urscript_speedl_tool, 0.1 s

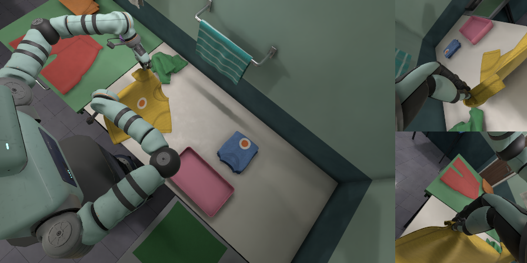R -310 840 373, 0 100 -1, -61 1 79, 0, tips 12 33 105, 18 42 105, 3 41 105. L -155 838 563, 0 100 0, -79 0 62, 0, tips 13 -32 105, 18 -41 105, 3 -39 104. Base. Camera 1037, 9 95 31, 100 -10 0

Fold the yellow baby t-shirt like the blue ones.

speedl(in_tool([-0.015, 0.051, -0.096, 0.00, 0.00, 0.00]), a=5) # right
rq_move(255) # right
set_thumb([0.000, 0.000, 0.000]) # right
set_index([0.000, 0.000, 0.000]) # right
set_middle([0.000, 0.000, 0.000]) # right
speedl(in_tool([-0.016, 0.014, -0.097, 0.00, 0.00, 0.00]), a=5) # left
rq_move(255) # left
set_thumb([0.000, 0.000, 0.000]) # left
set_index([0.000, 0.000, 0.000]) # left
set_middle([0.000, 0.000, 0.000]) # left
set_base([0.000, 0.000, 0.00])
